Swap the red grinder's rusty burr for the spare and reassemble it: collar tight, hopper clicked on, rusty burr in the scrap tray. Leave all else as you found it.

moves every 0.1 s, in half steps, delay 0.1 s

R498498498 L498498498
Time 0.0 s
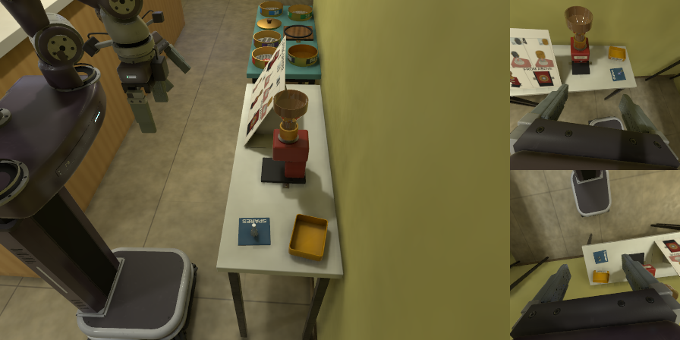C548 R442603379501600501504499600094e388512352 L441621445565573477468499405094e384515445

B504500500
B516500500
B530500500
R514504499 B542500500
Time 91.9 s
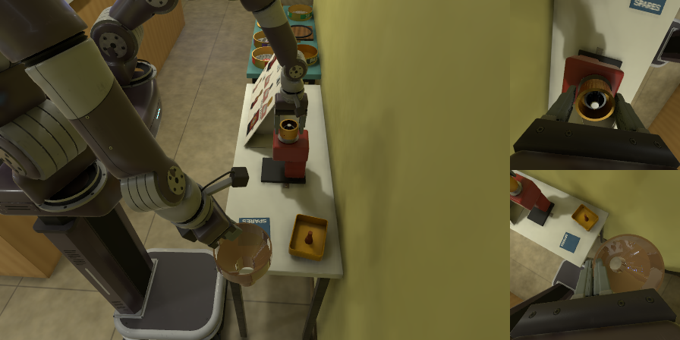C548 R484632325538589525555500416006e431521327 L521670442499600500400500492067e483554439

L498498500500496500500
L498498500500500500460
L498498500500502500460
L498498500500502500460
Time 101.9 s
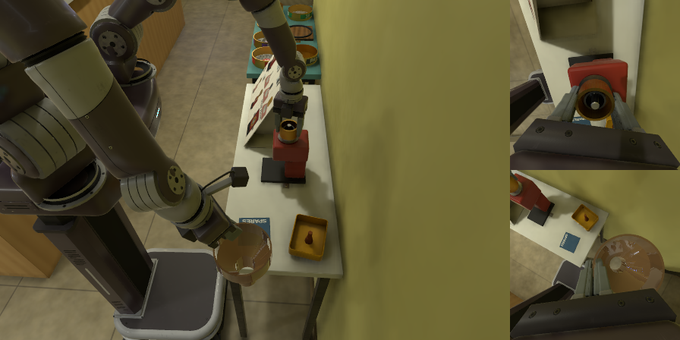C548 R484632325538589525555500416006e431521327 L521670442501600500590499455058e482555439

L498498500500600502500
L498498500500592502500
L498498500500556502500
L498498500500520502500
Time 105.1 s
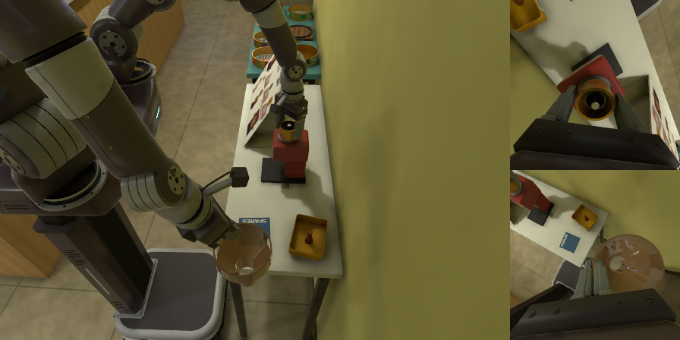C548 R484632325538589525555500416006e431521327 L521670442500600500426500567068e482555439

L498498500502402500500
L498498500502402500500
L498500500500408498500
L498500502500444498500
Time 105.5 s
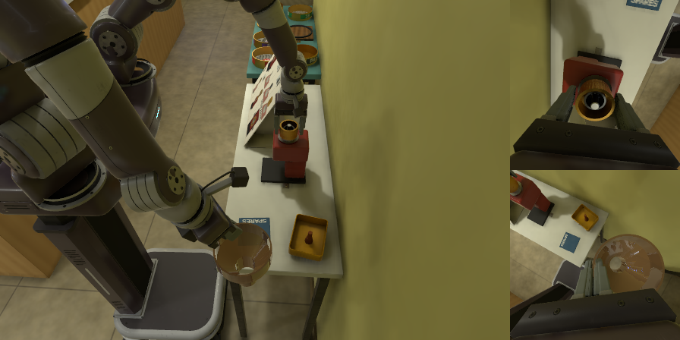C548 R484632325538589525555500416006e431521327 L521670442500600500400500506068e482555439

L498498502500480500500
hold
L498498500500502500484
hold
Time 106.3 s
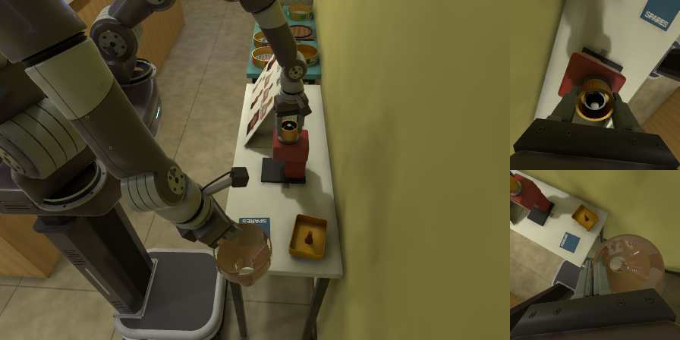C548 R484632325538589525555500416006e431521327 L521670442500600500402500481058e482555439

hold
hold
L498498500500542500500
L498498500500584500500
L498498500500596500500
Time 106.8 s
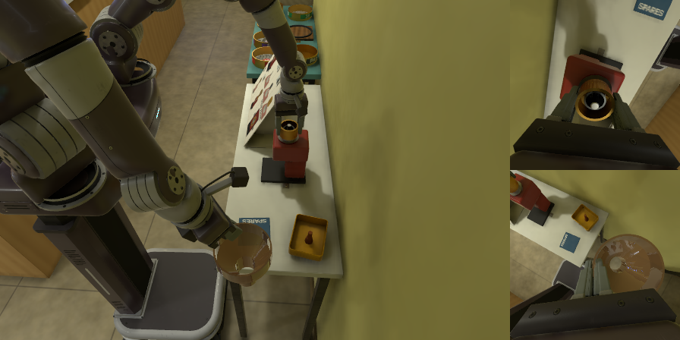C548 R484632325538589525555500416006e431521327 L521670442500600500400500494059e482555439

L498498500500598500500
L498498500498598500500
L498498500498598500500
L498498500500598500500
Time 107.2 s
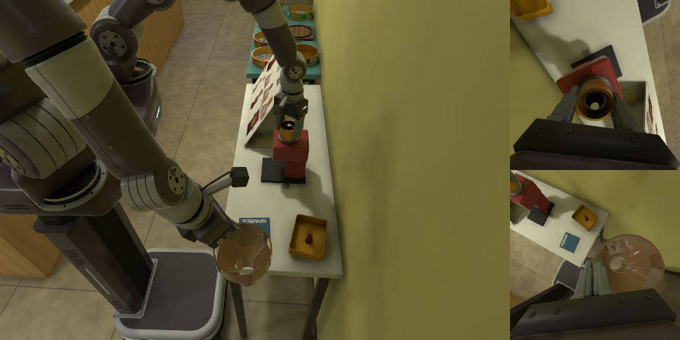C548 R484632325538589525555500416006e431521327 L521670442500600500430500571059e482555439

L498498500500600500500
L498498500500600500500
L498498500500598500500
L498498500500598500500
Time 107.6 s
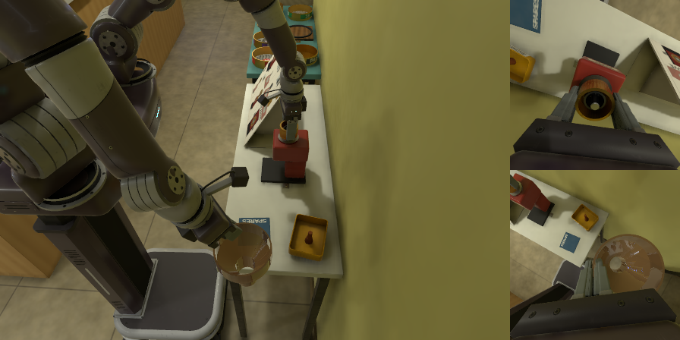C548 R484632325538589525555500416006e431521327 L521670442500600500499500600059e482555439

L498498500500598500500
L498498500498598502500
L498498500500598502500
L498498500498598500500
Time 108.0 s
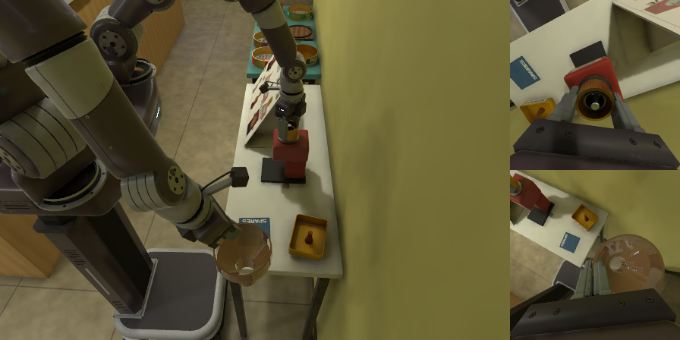C548 R484632325538589525555500416006e431521327 L521670442500600501568499573059e482555439

L498498500498598500500
L498498500500598502500
L498498500500596502500
L498498500500590502500
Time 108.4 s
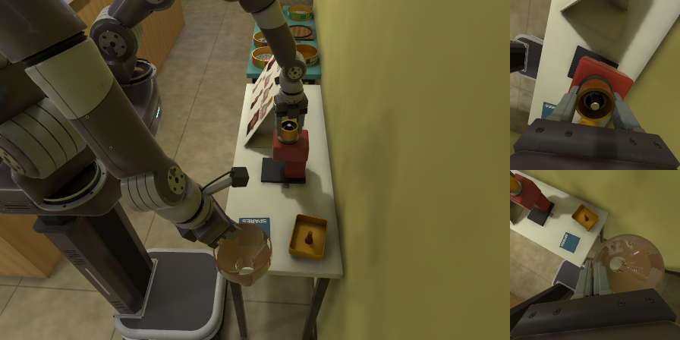C548 R484632325538589525555500416006e431521327 L521670442501600500600499506059e482555439

L498498500500580502500
L498498500500566502500
L498498500500552502500
L498498500500540502504
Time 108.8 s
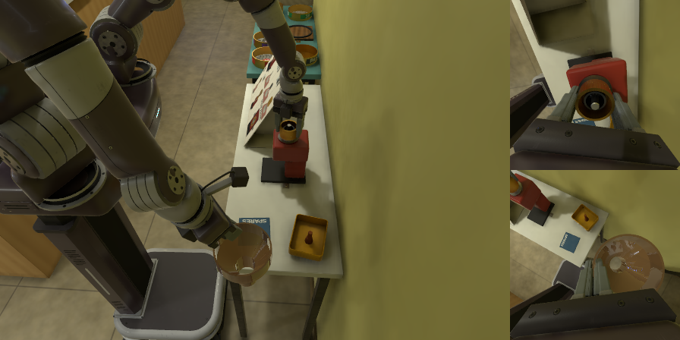C548 R484632325538589525555500416006e431521327 L521670442501600500589500454059e482555439

L498498498500534500500
L498498500500530500500
L496498498500518500490
hold
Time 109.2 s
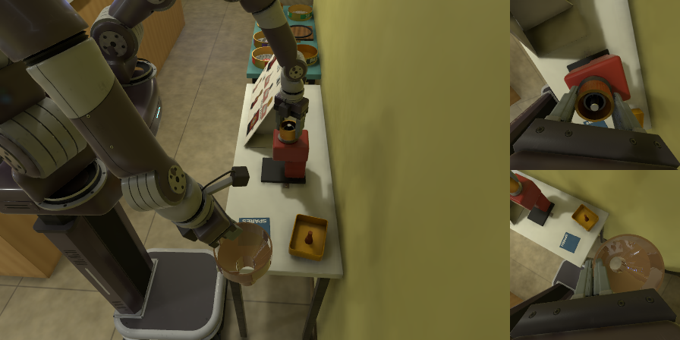C548 R484632325537589525555500416006e431521327 L521670442500600500579500439060e482555439

L498498500500500500494
hold
hold
L498498500500512502500
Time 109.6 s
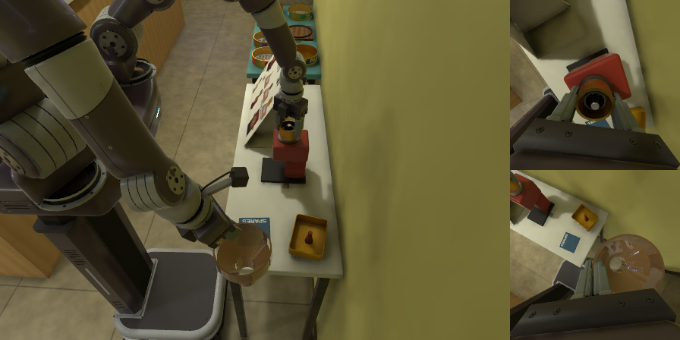C548 R483632325538589525554500416006e431521327 L521670442501600500578500437058e482555439

L498498500500524502500
L498498500500520500500
hold
hold
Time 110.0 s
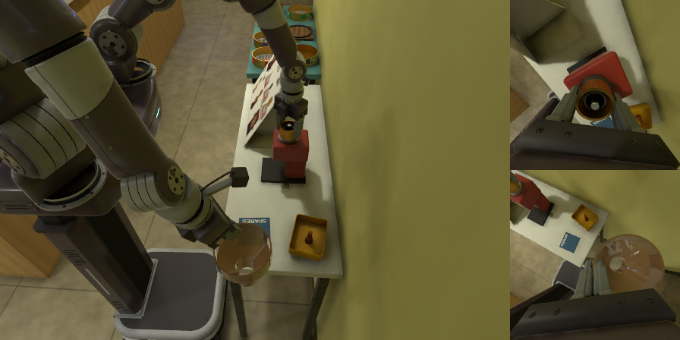C548 R484632325538589525555500416006e431521327 L521670442500600500572500430058e482555439

R503496528500494498500e506498508 L498498500500504500517
R510496558500488500500 L498494500
R514496583498484500500 L498472500
R518494597500480500500 L496450502
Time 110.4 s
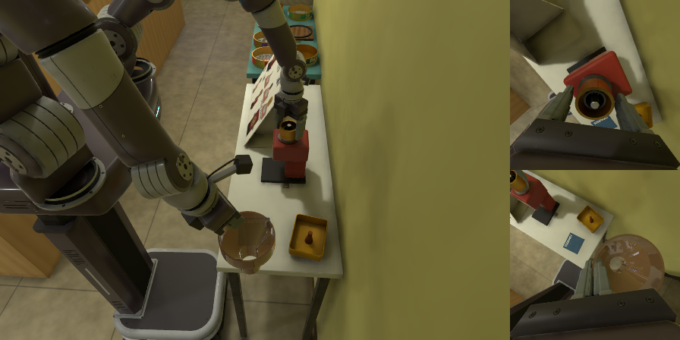C548 R485632331536589526558500419006e432520329 L521670442500600500571500429075e482555439

R520492603500478498500 L486442509502496498500
R520492603500480498500 L471442521506488494500
R518494603502480500500 L452442536510482492500
R520494603502478500500 L434442549512478491500
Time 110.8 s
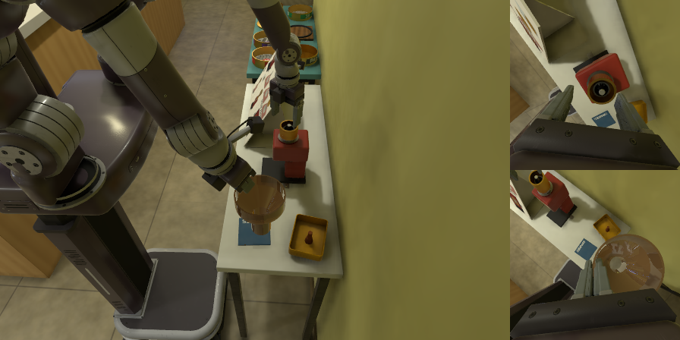C548 R490631356531590530571499430006e436520338 L517657445504600504574500433075e476544439

R520494603500478498500 L426444555512476491500
R520492603500478498500 L424448557514476491500
R520492603502478498500 L422450557516476493500
R522494603502478500500 L420450557516476493500
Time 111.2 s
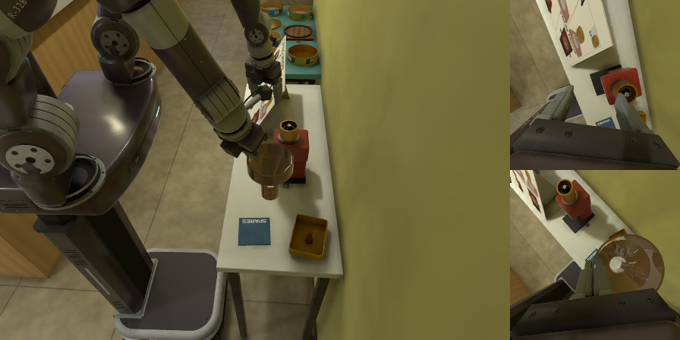C548 R494631379525590534582499442006e443520348 L501645457510598515585499447075e462530442

R522496603502480500500 L419452559516476495500
R522496601500480498500 L419454559516474495500
R522494601500478498500 L419454559518474495500
R520494603502478498500e515512529 L424456555516478497500e432474495
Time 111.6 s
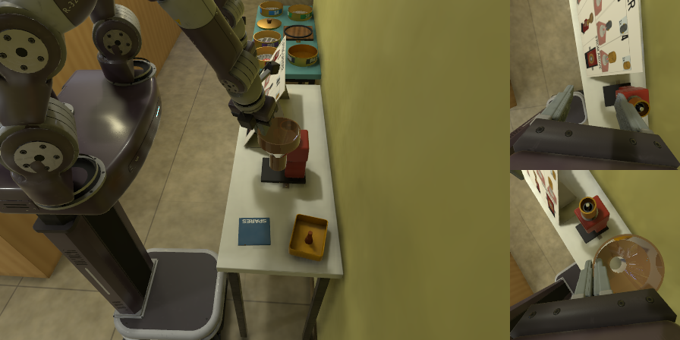C548 R499631402519591537590499456006e450523360 L484635470512595528593499464075e444522443

R520496603502480498500e505518526 L438464541514482499500e456476498
R522498603500480500500e505520524 L455474530510486500500e472482497
R524500603500480500500 L475486515506492500500e488492499
R524504601500478498500 L492494504e500498500
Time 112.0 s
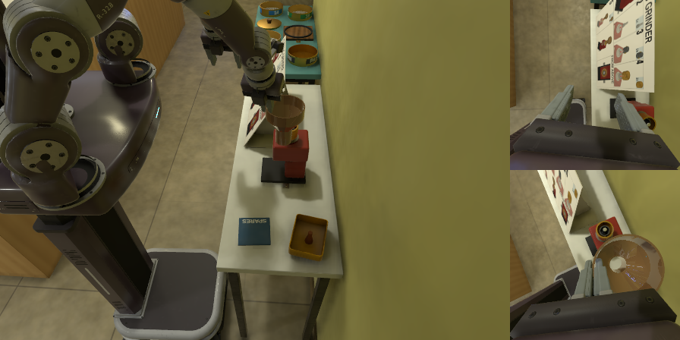C548 R503630425513591540596499471006e454530371 L472628479510592537597499475075e432517442

R520508595502480498500
R516510585502484498500
R510518556502488498500
R505526528502492498500
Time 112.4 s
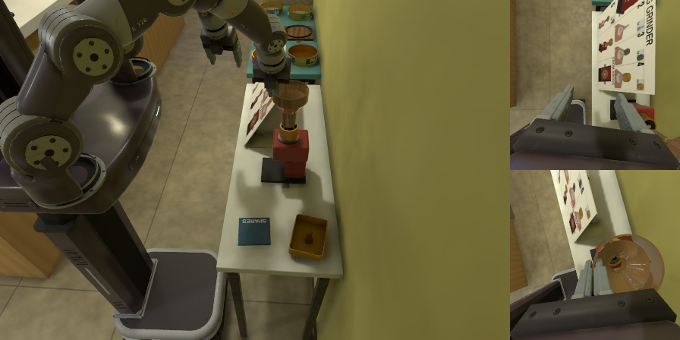C548 R508633444507591541599499484006e459541382 L472628479510592538597500475075e432516442

R502530510
R498530502
R498518500
R498504498
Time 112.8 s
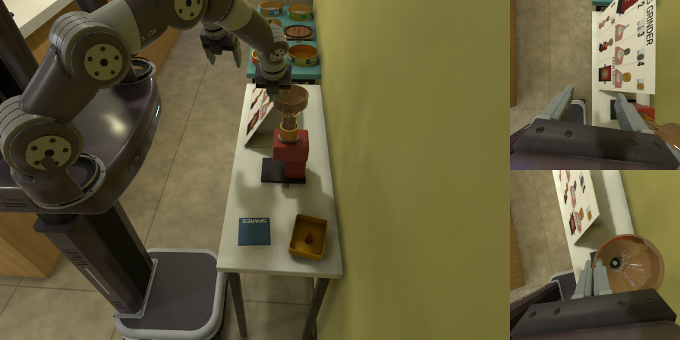C548 R508640447506591541599499487006e461548385 L472628479510592538597500475075e432516442

hold
hold
R498498498
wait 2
L498498496
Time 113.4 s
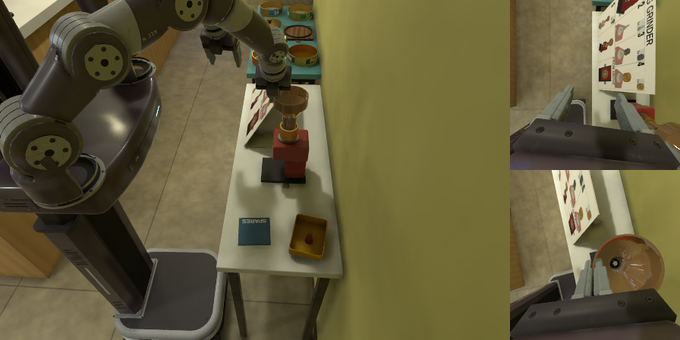C548 R508640447507591541599499487006e462548386 L472628479510592538597500475075e432516442

hold
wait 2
R498498496
R496500496
R496502496
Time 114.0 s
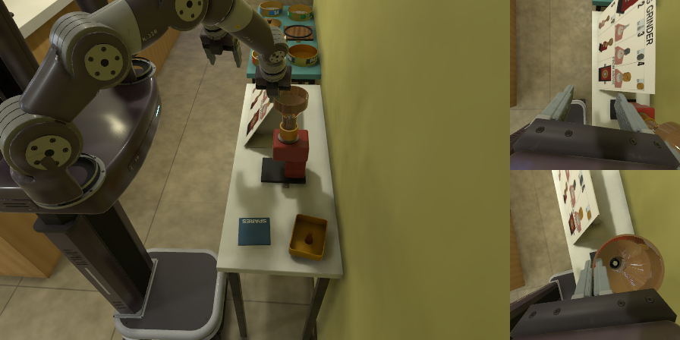C548 R508640447507591541599499487006e462548386 L472628479510592538597500475075e432516442

R498504496
R498506498
R498506498
R496506498
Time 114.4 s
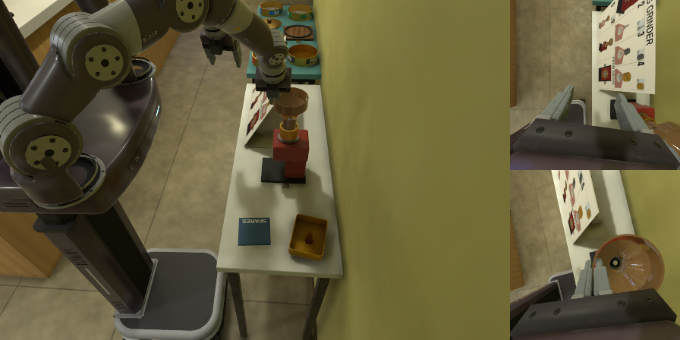C548 R508641447507591541599499487006e462549386 L472628479510592538597500475075e432516442

R496506498
R498504498
hold
hold
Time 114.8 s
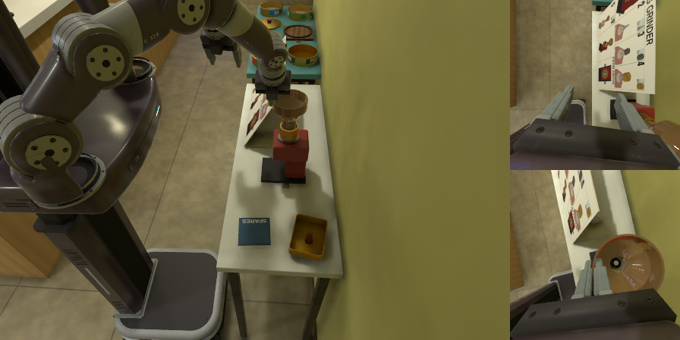C548 R508643447507591541599499487006e462550386 L472628479510592538597500475075e432516442

hold
hold
R498498496
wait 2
R498500496500500500520
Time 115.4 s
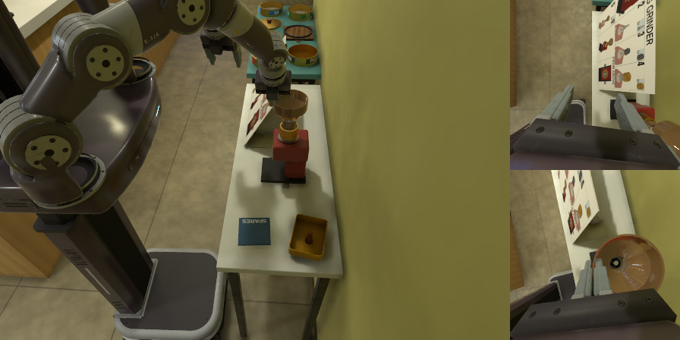C548 R508643447507591542599499487006e462550386 L472628479510592538597500475075e432516442

hold
hold
hold
R496492498
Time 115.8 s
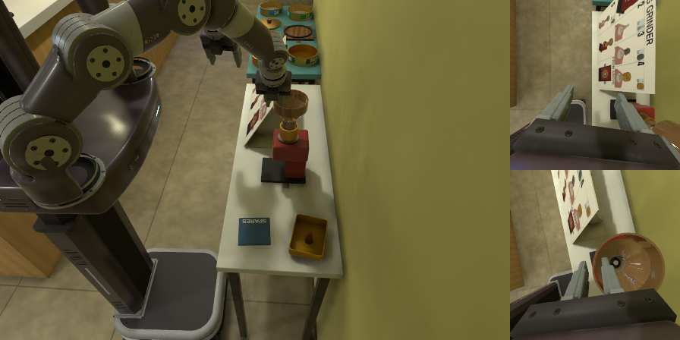C548 R508644446506591542599499487026e462550386 L472628479510592538597500475075e432516442

R498472498
R500452498
R508448496
R522458497502500500540
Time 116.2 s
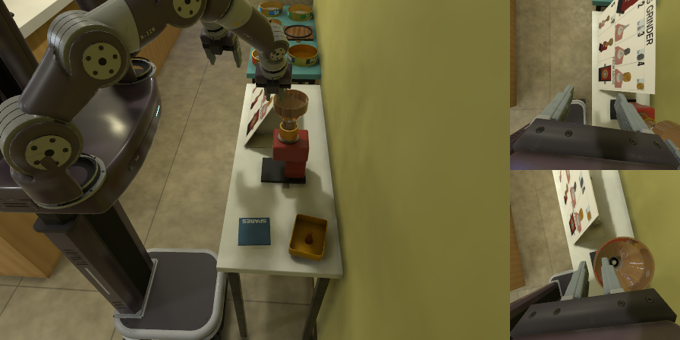C548 R509638446507591542599499487026e461547385 L472628479510592538597500475075e432516442

R544476496504500500540
R556496492506500500540
R542510494504500498528
R520518497502500498500
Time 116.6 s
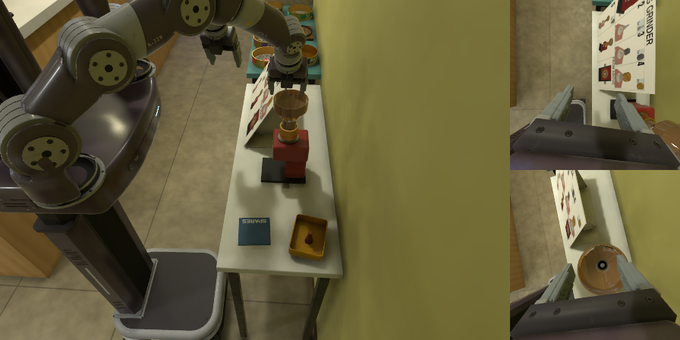C548 R519633445506589544599499487091e465549383 L472628479510592538597500475075e432516442

R504518498
R498516498
R496518498
R496526498
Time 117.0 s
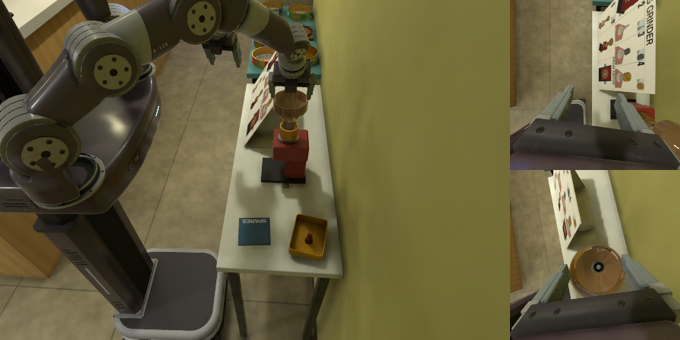C548 R520636445507589545599499487094e467553383 L472627479510592538597500475075e432516442

R498526498
hold
hold
hold
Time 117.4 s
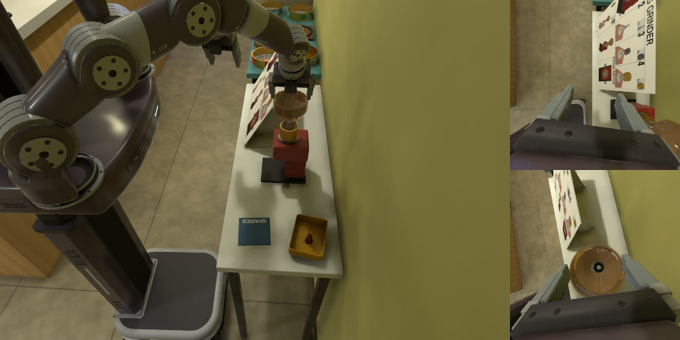C548 R520636446507589546599499487094e468554383 L472627479510592538597500475075e432516442

R496496498
R494468494
R481440481
R460432462498500500500
R438448443
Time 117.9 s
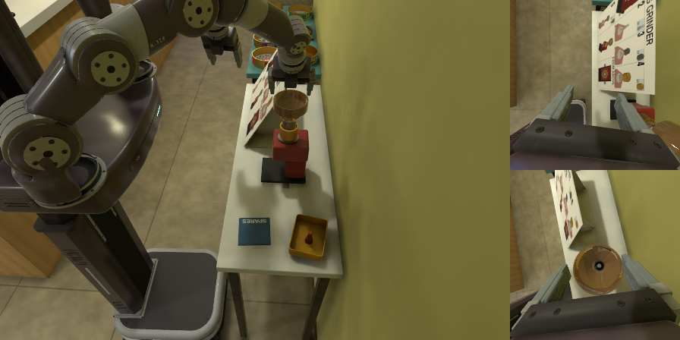C548 R519630444507589545599499487094e465547381 L473628479510592538597500475075e432516442

R425466431496500502500
R421480427
R421490427496500504500
R423494429494500504500
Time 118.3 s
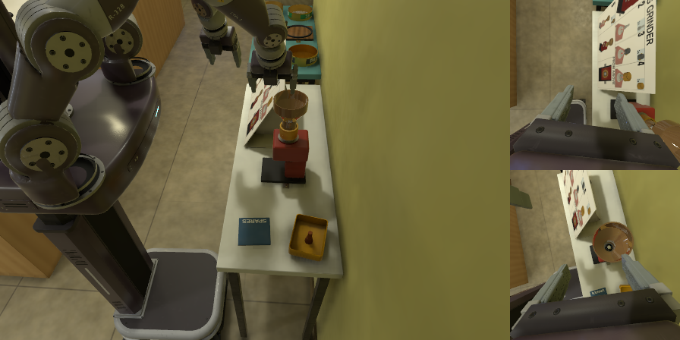C548 R504622430507590544599499486094e455530372 L472627479510592538597500475075e432516442

R427496431
R438498443496500502500
R454500458
R475500477
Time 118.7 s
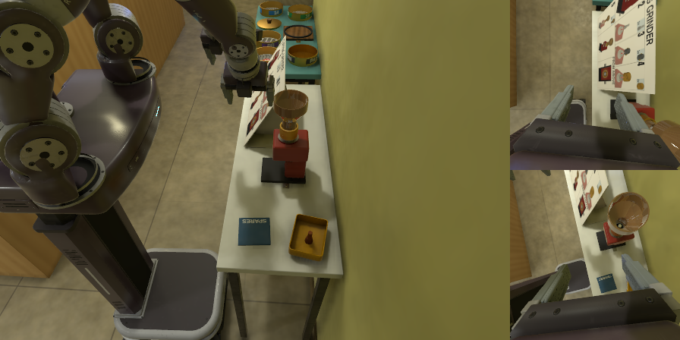C548 R490621416507591541599499486094e445520365 L472628479510592538597500475075e432516442

hold
hold
hold
hold
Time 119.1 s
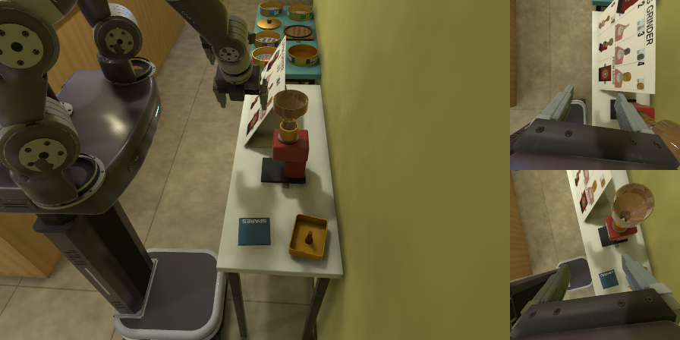C548 R487621414506591541599499486094e443519363 L472628479510592538597500475075e432516442

hold
hold
hold
hold
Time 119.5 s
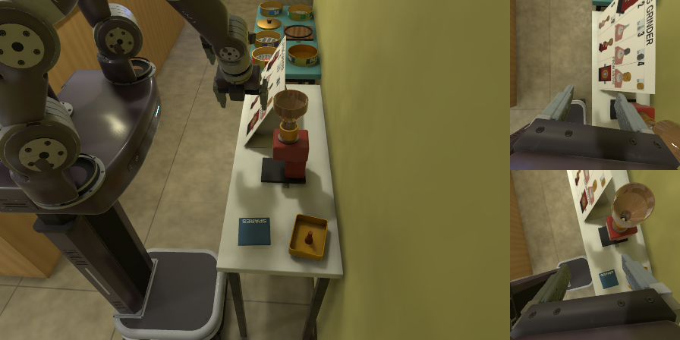C548 R487621414506591541599500486094e444519363 L472628479510592538597500475075e432516442

hold
hold
hold
hold
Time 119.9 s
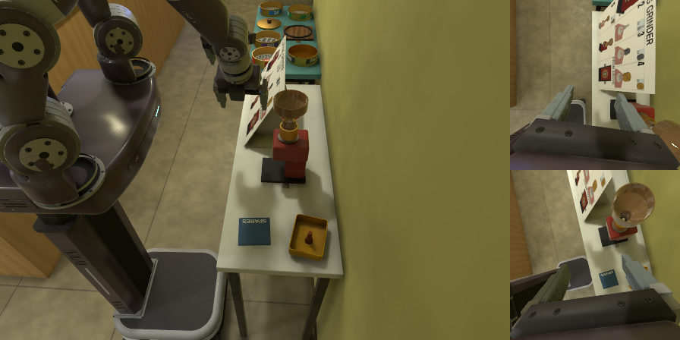C548 R487621414506591541599500486094e444519363 L472628479510592538597500475075e432516442

done
